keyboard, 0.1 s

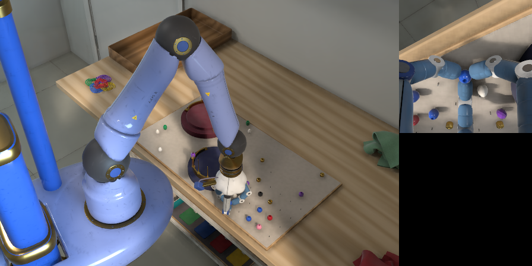R 74 1133 912, 1 100 1, 23 -1 97, 11, tips 0 -14 131, 12 7 132, -11 6 132. Base. Camera 1141, -1 68 73, 100 1 0

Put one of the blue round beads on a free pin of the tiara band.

> r1 x11
